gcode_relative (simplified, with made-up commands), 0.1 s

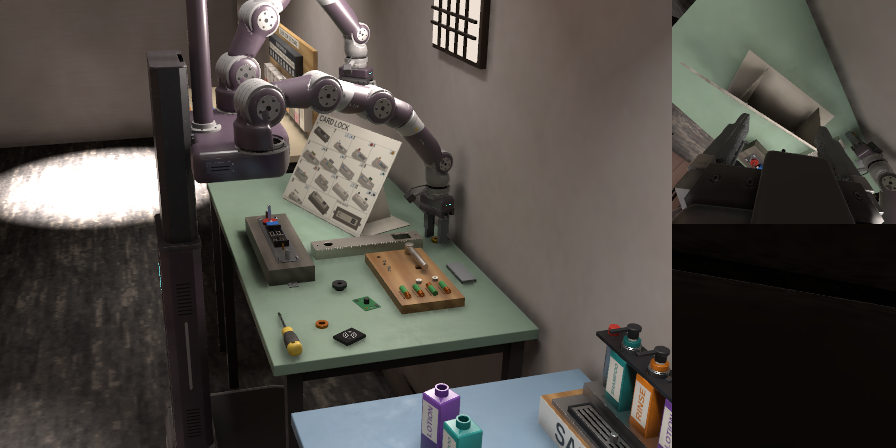R 570 -77 19, 1 0 -100, 35 -94 1, 45. L 433 289 314, -1 -1 -100, 73 -68 0, 94. Base. Camera -237 -2122 938, 23 90 -38, 97 -24 0

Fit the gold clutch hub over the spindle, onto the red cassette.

T1 G91 G1 X0.0 Y-0.1 Z-0.5 A0.0 B0.1 C0.1 S45.3
